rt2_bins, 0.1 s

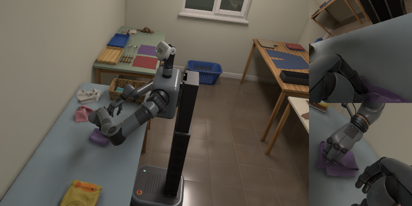R 411 -64 900, 12 11 -99, 70 70 16, 31, tips 16 23 123, 26 70 125, 6 70 124, -15 71 121. L 413 105 828, 4 4 -100, 69 72 6, 0, tips 16 -34 124, 24 -51 125, 6 -50 124, -13 -47 121. Base. Camera -18 1423 2098, 7 -82 -57, -98 -15 9

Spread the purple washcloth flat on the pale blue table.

0 128 128 128 128 128 128 173 128 128 128 128 128 128 128 128 128 128 128 128 128 129 131 127 128 131 254 128 128 128 128 128 128 128 128 128 128 128 128 128 128 128
